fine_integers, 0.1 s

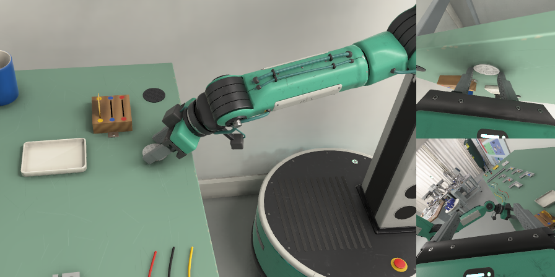R 555 -15 367, 0 98 -21, 90 -9 -42, 110. L 621 244 16, 62 -23 -75, 35 94 0, 49. Camera 645 1000 759, -12 -72 -69, -99 11 6
55532,-1500,36679,-15683,-9918,-8010,11000,62052,24419,1586,4263,23920,-1612,4944

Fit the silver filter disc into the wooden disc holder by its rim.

55561,-1486,36700,-15678,-9929,-8022,11000,62076,24378,3329,4256,23900,-1619,3988
